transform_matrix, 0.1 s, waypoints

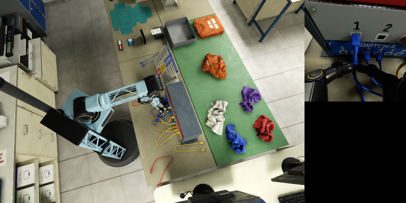R 546 -370 46, 46 -57 -68, -75 -66 4, 6, tips 0 -17 158, 30 128 153, 0 13 161, -30 126 156. Camera -26 -639 1659, 30 22 -93, 48 -88 -5
matrix: 0.476 -0.748 0.462 0.546 -0.489 -0.662 -0.568 -0.370 0.731 0.044 -0.681 0.046; gripper: 0.006; thumb: 0.000 -0.017 0.158; index: 0.030 0.128 0.153; middle: 0.000 0.013 0.161; ring: -0.030 0.126 0.156

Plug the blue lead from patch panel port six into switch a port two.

matrix: 0.478 -0.744 0.467 0.549 -0.485 -0.667 -0.565 -0.374 0.732 0.044 -0.680 0.046; gripper: 0.000; thumb: 0.000 -0.008 0.153; index: 0.030 0.127 0.156; middle: 0.000 0.000 0.153
